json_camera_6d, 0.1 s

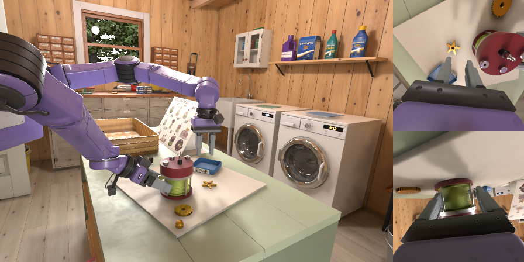R -116 170 741, 68 47 57, -53 -22 82, 80. L 30 71 782, -3 97 23, -98 2 -21, 35. Base. Camera 394, 4 -97 -23
{"right": {"position": [-0.116, 0.170, 0.741], "rotation": [-0.506, 0.856, -0.104, -0.534, -0.217, 0.817], "gripper": 0.080}, "left": {"position": [0.030, 0.071, 0.782], "rotation": [0.214, 0.235, -0.948, -0.976, 0.023, -0.214], "gripper": 0.035}, "base": [0.000, 0.000, 0.000]}

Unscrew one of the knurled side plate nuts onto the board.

{"right": {"position": [-0.115, 0.170, 0.741], "rotation": [-0.507, 0.856, -0.103, -0.533, -0.218, 0.818], "gripper": 0.071}, "left": {"position": [0.006, 0.065, 0.773], "rotation": [-0.427, 0.193, -0.884, -0.904, -0.133, 0.407], "gripper": 0.024}, "base": [0.000, 0.000, 0.000]}
